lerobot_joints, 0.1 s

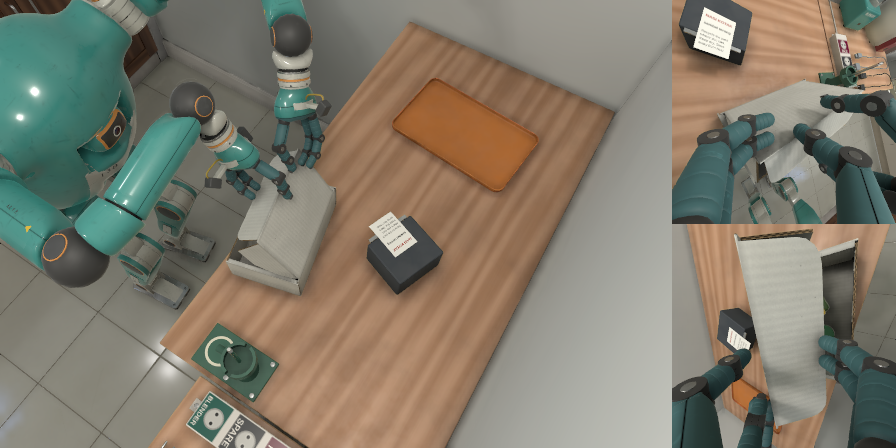R joints 125 45 -67 100 -103 97 82, 561 -18 1009, 47 -1 -88, -88 1 -47, 73, tips 0 -44 146, 12 45 147, -12 46 147. L joints 138 68 -97 95 -56 50 -61, 592 57 1024, 26 -56 -79, -40 -81 44, 20, tips 0 19 146, 12 -18 147, -12 -18 146. Torso joints 375. Base. Camera 889 -422 1904, -18 39 -90, 92 40 -1
{"right_j1.pos": 125.0, "right_j2.pos": 45.4, "right_j3.pos": -66.9, "right_j4.pos": 100.2, "right_j5.pos": -103.3, "right_j6.pos": 96.9, "right_j7.pos": 81.6, "right_grip.pos": 58, "right_thumb_x.pos": 0.0, "right_thumb_y.pos": -44.5, "right_thumb_z.pos": 145.5, "right_index_x.pos": 11.5, "right_index_y.pos": 44.6, "right_index_z.pos": 146.5, "right_middle_x.pos": -11.5, "right_middle_y.pos": 46.1, "right_middle_z.pos": 146.7, "left_j1.pos": 137.8, "left_j2.pos": 68.4, "left_j3.pos": -96.8, "left_j4.pos": 94.9, "left_j5.pos": -55.8, "left_j6.pos": 50.0, "left_j7.pos": -61.2, "left_grip.pos": 16, "left_thumb_x.pos": 0.0, "left_thumb_y.pos": 18.8, "left_thumb_z.pos": 145.6, "left_index_x.pos": 11.5, "left_index_y.pos": -18.1, "left_index_z.pos": 146.5, "left_middle_x.pos": -11.5, "left_middle_y.pos": -17.8, "left_middle_z.pos": 146.2, "t1.pos": 374.7, "forward.pos": 0.0, "left.pos": 0.0, "turn_left.pos": 0.0}

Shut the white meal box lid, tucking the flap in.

{"right_j1.pos": 125.0, "right_j2.pos": 45.4, "right_j3.pos": -66.9, "right_j4.pos": 100.2, "right_j5.pos": -103.7, "right_j6.pos": 96.7, "right_j7.pos": 81.8, "right_grip.pos": 46, "right_thumb_x.pos": 0.0, "right_thumb_y.pos": -42.4, "right_thumb_z.pos": 145.5, "right_index_x.pos": 11.5, "right_index_y.pos": 41.7, "right_index_z.pos": 146.5, "right_middle_x.pos": -11.5, "right_middle_y.pos": 41.0, "right_middle_z.pos": 146.8, "left_j1.pos": 137.6, "left_j2.pos": 68.2, "left_j3.pos": -96.9, "left_j4.pos": 95.2, "left_j5.pos": -55.6, "left_j6.pos": 49.9, "left_j7.pos": -61.0, "left_grip.pos": 14, "left_thumb_x.pos": 0.0, "left_thumb_y.pos": 18.8, "left_thumb_z.pos": 145.5, "left_index_x.pos": 11.5, "left_index_y.pos": -17.8, "left_index_z.pos": 146.4, "left_middle_x.pos": -11.5, "left_middle_y.pos": -15.0, "left_middle_z.pos": 146.1, "t1.pos": 374.6, "forward.pos": 0.0, "left.pos": -0.1, "turn_left.pos": 0.0}
